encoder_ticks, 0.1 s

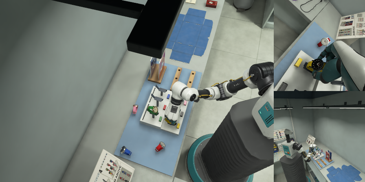R joints 8 17 122 45 -99 -37, 414 -209 121, 3 -5 -100, 54 84 -2, 20, tips 14 22 124, 15 70 125, 6 45 62, -10 43 56, -22 42 51. Torso joints 450. Base. Camera 667 263 1397, -6 -49 -87, -97 24 -7
2140,2245,3433,2560,924,1626,20,14,22,124,15,70,125,6,45,62,-10,43,56,-22,42,51,450,0,0,2048

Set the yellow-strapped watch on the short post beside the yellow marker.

2136,2244,3429,2557,929,1621,5,15,37,121,17,56,122,6,45,62,-10,43,56,-21,42,51,450,0,0,2048
